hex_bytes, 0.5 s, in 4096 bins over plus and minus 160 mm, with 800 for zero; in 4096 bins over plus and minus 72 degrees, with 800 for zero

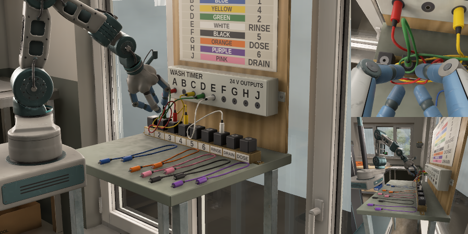R -73 399 1884, 36 81 46, 18 42 -89, 27, tips 0 -23 157, 25 0 158, 0 23 157, -23 0 157. Base. Camera 523, -1 23 97, 100 2 0

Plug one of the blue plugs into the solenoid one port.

5C2CEF4B654E52B886D448008008007DD8007EF800800800800800800800800800
